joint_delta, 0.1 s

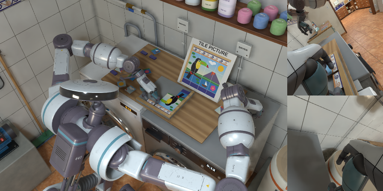R joints 148 77 -99 113 63 -90 73, 703 -503 149, 1 -1 -100, 76 -65 1, 37, tips 23 18 142, 23 97 143, 9 54 93. L joints 138 55 -104 128 114 -37 -28, 551 23 47, 0 -20 -98, -3 98 -20, 37, tips 22 -18 143, 23 -97 143, 9 -55 92. Torso joints 287. Base. Camera -248 -791 1314, 46 51 -73, 68 -73 -8

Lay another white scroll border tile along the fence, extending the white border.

R498500499501499501501501t500500500i500500500m500500499 L501490495502489510515501t501500500i500501500m500500500 T502 B500500500
